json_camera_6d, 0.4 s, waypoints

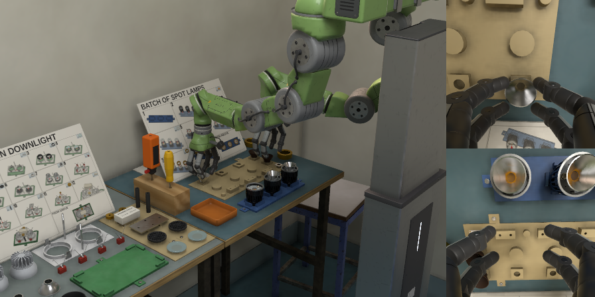R 159 5 2229, 0 92 39, -66 29 -69, 58, tips 18 -37 147, 18 37 146, -18 37 147, -18 -37 147. L -69 81 2224, 0 92 39, -66 29 -69, 28, tips 19 22 147, 18 -22 146, -18 -22 147, -18 21 147. Base. Camera 995, 0 -92 -39
{"right": {"position": [0.159, 0.005, 2.229], "rotation": [0.748, 0.265, -0.609, -0.664, 0.291, -0.689], "gripper": 0.058, "thumb": [0.018, -0.037, 0.147], "index": [0.018, 0.037, 0.146], "middle": [-0.018, 0.037, 0.147], "ring": [-0.018, -0.037, 0.147]}, "left": {"position": [-0.069, 0.081, 2.224], "rotation": [0.749, 0.264, -0.608, -0.663, 0.292, -0.689], "gripper": 0.028, "thumb": [0.019, 0.022, 0.147], "index": [0.018, -0.022, 0.146], "middle": [-0.018, -0.022, 0.147], "ring": [-0.018, 0.021, 0.147]}, "base": [0.000, 0.000, 0.000]}

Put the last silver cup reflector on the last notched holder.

{"right": {"position": [0.159, 0.005, 2.228], "rotation": [0.748, 0.264, -0.609, -0.664, 0.291, -0.689], "gripper": 0.058, "thumb": [0.019, -0.038, 0.146], "index": [0.018, 0.038, 0.146], "middle": [-0.018, 0.038, 0.146], "ring": [-0.018, -0.037, 0.147]}, "left": {"position": [-0.069, 0.080, 2.224], "rotation": [0.749, 0.265, -0.608, -0.663, 0.291, -0.690], "gripper": 0.014, "thumb": [0.019, 0.018, 0.146], "index": [0.018, -0.018, 0.145], "middle": [-0.018, -0.017, 0.146], "ring": [-0.018, 0.017, 0.146]}, "base": [0.000, 0.000, 0.000]}
